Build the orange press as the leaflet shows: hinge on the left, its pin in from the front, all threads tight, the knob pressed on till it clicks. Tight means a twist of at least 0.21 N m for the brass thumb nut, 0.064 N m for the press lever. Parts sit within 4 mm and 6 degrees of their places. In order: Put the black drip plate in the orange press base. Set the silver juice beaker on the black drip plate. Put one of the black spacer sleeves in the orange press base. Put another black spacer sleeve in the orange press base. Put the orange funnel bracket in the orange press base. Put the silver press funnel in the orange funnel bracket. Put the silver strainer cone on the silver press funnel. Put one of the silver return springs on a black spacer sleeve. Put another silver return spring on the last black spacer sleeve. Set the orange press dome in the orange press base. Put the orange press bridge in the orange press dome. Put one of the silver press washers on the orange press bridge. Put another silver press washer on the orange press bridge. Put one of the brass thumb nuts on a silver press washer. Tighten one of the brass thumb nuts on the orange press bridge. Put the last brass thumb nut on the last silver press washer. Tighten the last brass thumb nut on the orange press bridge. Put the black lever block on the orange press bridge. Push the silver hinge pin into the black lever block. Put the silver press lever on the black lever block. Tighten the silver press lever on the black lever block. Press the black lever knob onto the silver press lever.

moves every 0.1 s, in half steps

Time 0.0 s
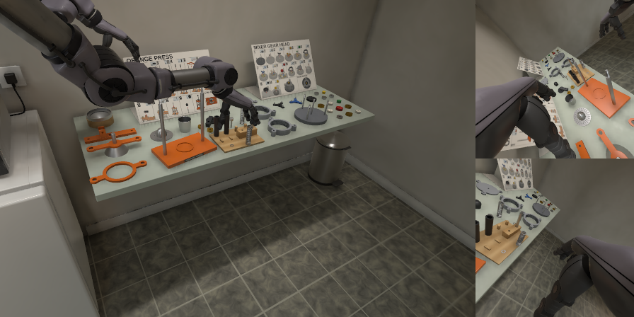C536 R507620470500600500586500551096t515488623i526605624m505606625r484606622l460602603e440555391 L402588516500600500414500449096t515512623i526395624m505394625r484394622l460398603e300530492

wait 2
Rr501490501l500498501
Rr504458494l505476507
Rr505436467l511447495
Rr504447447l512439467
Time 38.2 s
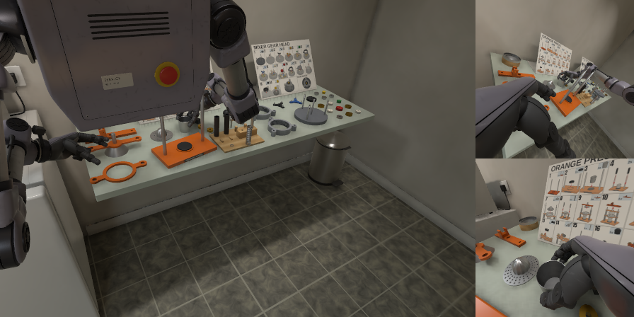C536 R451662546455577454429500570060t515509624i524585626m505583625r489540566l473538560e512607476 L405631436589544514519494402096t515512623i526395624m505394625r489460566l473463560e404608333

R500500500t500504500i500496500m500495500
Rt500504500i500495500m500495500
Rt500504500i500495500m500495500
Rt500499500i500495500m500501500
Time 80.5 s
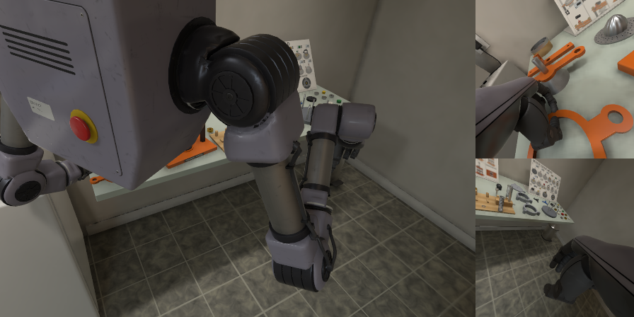C536 R576621420498600502540499591031t515524624i522569625m505570626r489540566l473538559e538615335 L397675475500600500562500422000t515465608i522445609m505456568r489460561l473462555e383614380

hold
L502494499m500500497r500499497l500499498
L500478500
L503452508501500497500m500500497r500499498l500499498
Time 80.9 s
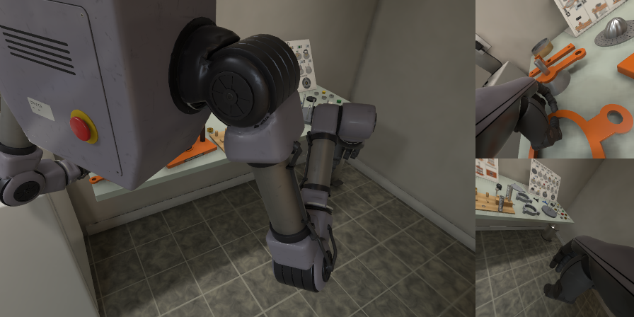C536 R577621420498600502540499591031t515524624i522569625m505570626r489540566l473538559e538615335 L397672475500600500562500422000t515465608i522445610m505456565r488459557l473462553e382614380

L506428520501500494500
L512412533501500494500
L519402545501500494500m500499499r500499499l500499499
L524402554501500494500
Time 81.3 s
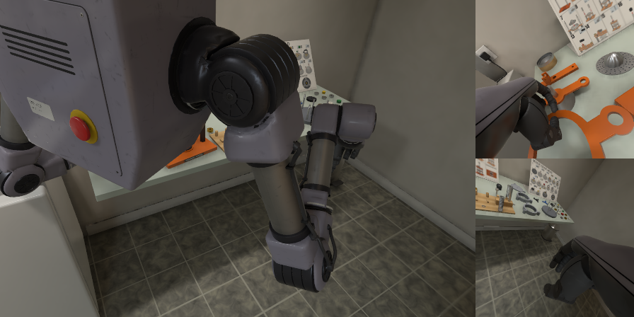C536 R576621420498600502540499591031t515524624i522569625m505570626r489540566l473538559e538615335 L401653483504600502562499422000t515465608i522445610m505455563r488458556l472461551e379614387

L527408559501502494500
L529414565
L532420573501500497500
L538426578
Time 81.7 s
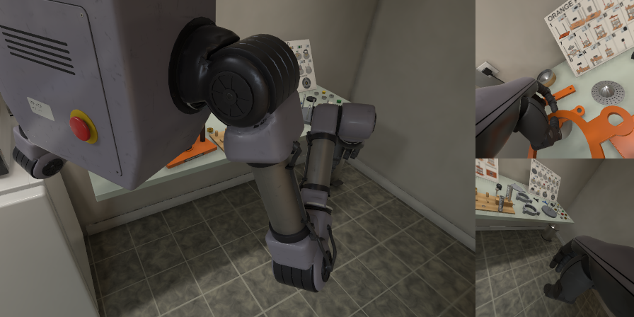C536 R576621420498600502540499591031t515524624i522569625m505570626r489540566l473538559e538615335 L407635497507600503562498421000t515465608i522445610m505455563r488458556l472460551e383615405

L542432580
L548436579501498502500
L554436577
L563432569499498503500
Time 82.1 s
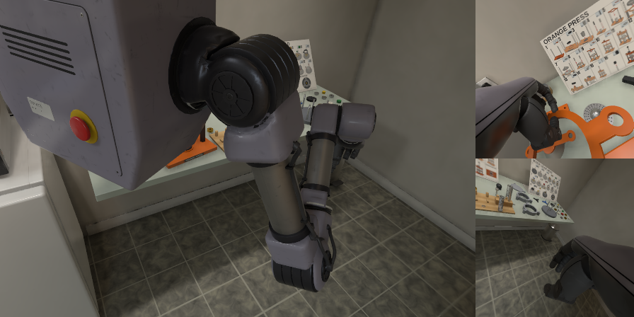C536 R576621420498600502541499591031t515524624i522569625m505570626r489540566l473538559e538615335 L418621514506600503563498422000t514465608i522445610m505455563r488458556l472460551e401615425

L570428557498500504500
L578430537495500503500
L584434518495498503500
L588446498496498505500
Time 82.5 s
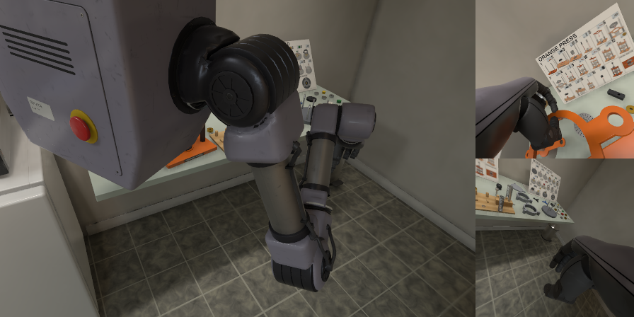C536 R576621420498600502540499591031t515524624i522569625m505570626r489540566l473538559e538615335 L435606521504600500563498423000t514465608i522445610m505455563r488458556l472460551e426607439

L590466480499498506500
L578490469501498504500
L560504467501500504500
L535508477
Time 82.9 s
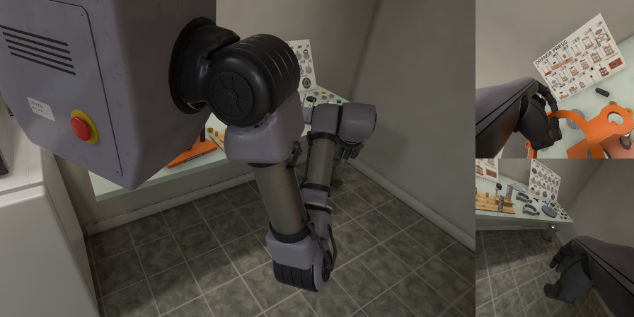C536 R577621420498600502540499591031t515524624i522569625m505570626r489540566l473538559e538615335 L450604515500600500564500423000t514465608i522445610m505455563r488458556l472460551e445603434

L515504490
hold
hold
L500500500
hold
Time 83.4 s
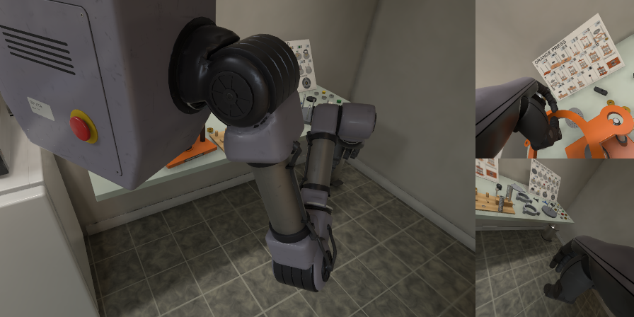C536 R576621420498600502540499591031t515524624i522569625m505570626r489540566l473538559e538615335 L450605514500600500564500423000t514465608i522445610m505455563r488458556l472460551e447603432

L500504500499498503500
L501506502498496504500
L501508502496496505500
L501508502496496505500t505481489i499519485r500499500l500499500
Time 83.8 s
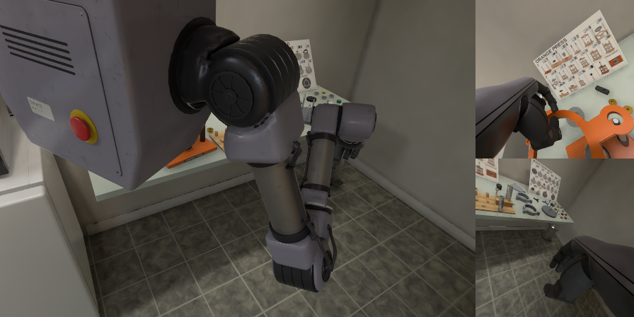C536 R576621420498600502540499591031t515524624i522569625m505570626r489540566l473538559e538615335 L451606514497600499565501424000t514465608i522445610m505455563r488458556l472460551e447603432

L500516500
L500522500
L500526500
L500524500
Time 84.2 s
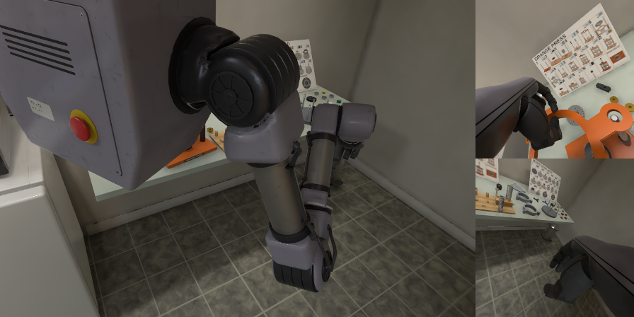C536 R576621420497600502540499591031t515524624i522569625m505570626r489540566l473538559e538615335 L451610514496600498566501425000t515465608i522445610m505455563r488457556l472459551e446604431

L500524500
L500522500
L500518500
L500514500
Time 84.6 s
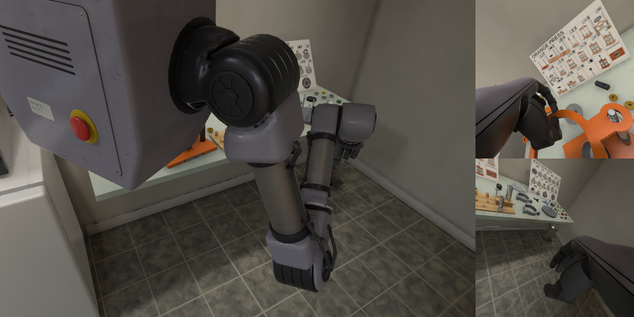C536 R576621420498600502540499591031t515524624i522569625m505570626r489540566l473538559e538615335 L450615514496600498566501425000t515465608i522445610m505455563r488457556l472459551e445606429

L500512500
L500512500
L500508500
hold
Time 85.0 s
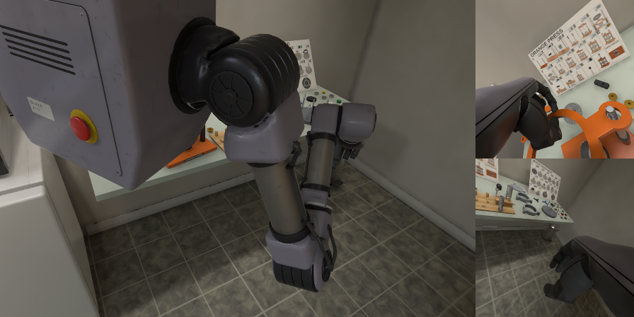C536 R576621420498600502540499591031t515524624i522569625m505570626r489540566l473538559e538615335 L451617514496600498566501425000t515464607i522445610m505455563r488457556l472459551e445606428

L500502500501500502500
hold
hold
L500528500
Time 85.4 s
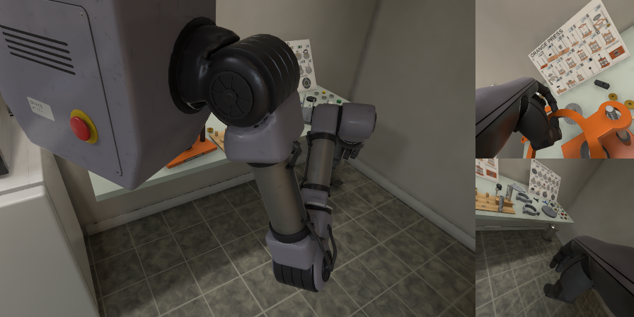C536 R576621420498600502540499591031t515524624i522569625m505570626r489540566l473538559e538615335 L451618514496600498566502425000t515464607i522445610m505455563r488457556l472459551e445606428

L500554500
L499570498
L500570500t505481491i498520485
L499580498t504483492i499515491
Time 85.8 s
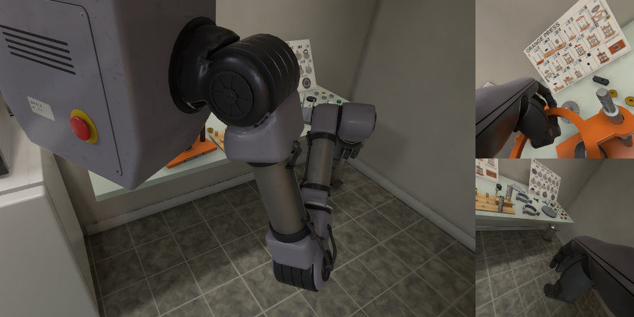C536 R576621420497600502540499591031t515524624i522569625m505570626r489540566l473538559e538615335 L450627516495600500566503425000t515459605i521451606m505455559r488457556l472459551e442608425

L505596489t503485493i499514491
L508606476t503485492i499515490
L503508483499500498500t504484491
L505504482500500500500t505483491i499514489
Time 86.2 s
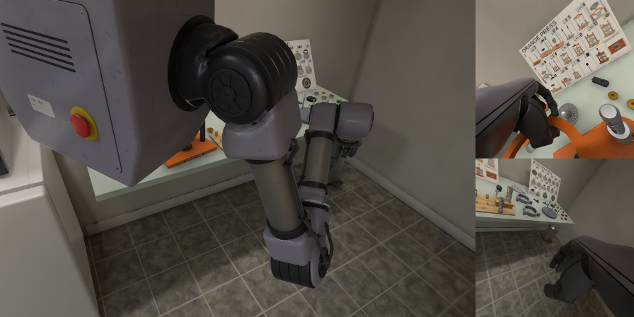C536 R576621421497600502540499591031t515524624i522569625m505570626r489540566l473538559e538615335 L449629519496600497565500424000t514459606i521453607m505455557r488457554l472459551e441608428

Lt505482491i499515489
hold
Lt506483490i499516488
Lt506484491i499514489m500500503r500500499l500500499
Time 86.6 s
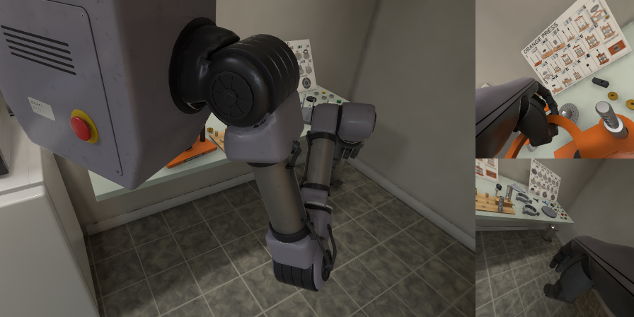C536 R576621420498600502540499591031t515524624i522569625m505570626r489540566l473538559e538615335 L450629518495600500566503425000t512457606i521454607m505455559r488457556l472459551e441608428

Lt504489494i499509492m500499501r500499498l500499498
Lt504494497i500505496m500499500
Lt503497499i500502498m500500501
Lt503497499i500502498m500501502
Lt502498499i500501498m500501503r500500501l500501501
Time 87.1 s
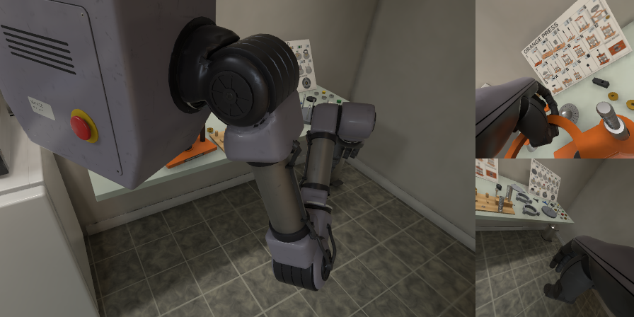C536 R576621420498600502540499591031t515524624i522569625m505570626r489540566l473538559e538615335 L449629519495600500566503425000t512459607i521451608m505455558r488456555l472459550e441608428

Lt502499499i500501498m500500502
Lt501504500i500495500m500501506r500502503l500502503
Lt500513501i501484502m500502511r500503506l500501505
Lt499519502i502478503r500503509l500502506
L501518490498500501500t501517503i502481502m500501515r500502509l500500506
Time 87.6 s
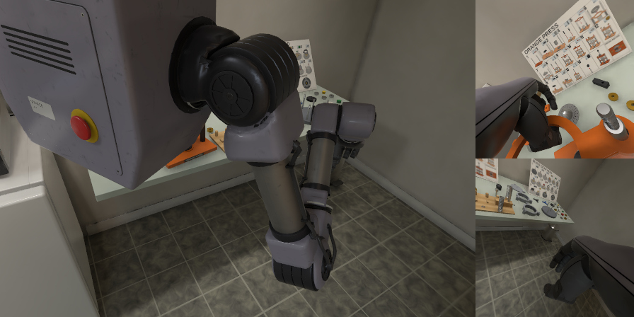C536 R576621421498600502540499591031t515524624i522569625m505570626r489540566l473538559e538615335 L449628519495600500566503425013t512473608i523434610m505456566r488459559l473461555e441608428

Lt502509500i501491500m500501513r500501508l500501504
L501518487t502503500m500500507r500501509l500501503
L501516487499500498500t501500499i500501500m500500502r500501510
L499516488497500499500m500500499r500501510
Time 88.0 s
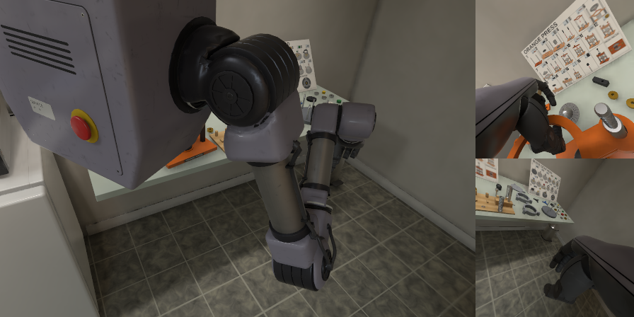C536 R576621420498600502540499591031t515524624i522569625m505570626r489540566l473538559e538615335 L450628518494600498566502425021t514478608i523429610m505457575r489460561l473462559e442608428

L500514486496498501500t501499500i500501500m500500499r500500511
L500512483493498500500r500500511
L499510481493500500500i500501500
L499510481493500500500t500499500r500500509
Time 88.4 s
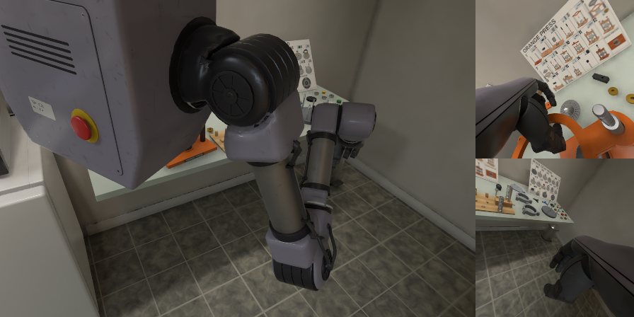C536 R577621421498600502540499591031t515524624i522569625m505570626r489540566l473538559e538615335 L450627517493599492566499425020t515477608i523430610m505456575r489460567l473462559e443607430

L501510480494500499500i500501500r500499507
L501508480493500500500t500499500m500501499
L502504477491500501500
L503502479491500501500r500501502
